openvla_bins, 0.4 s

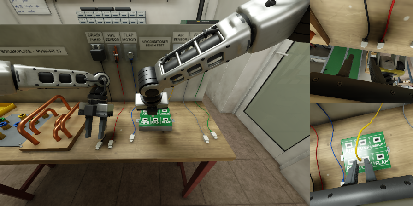R -10 37 452, 1 43 90, 100 -5 1, 17. L -229 122 392, -7 100 -3, 99 7 -10, 40. Base. Head -2 38. Camera 1286, 0 -79 -62

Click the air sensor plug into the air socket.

103 116 151 183 128 134 0 128 128 128 128 128 128 93 128 128 128 128 128
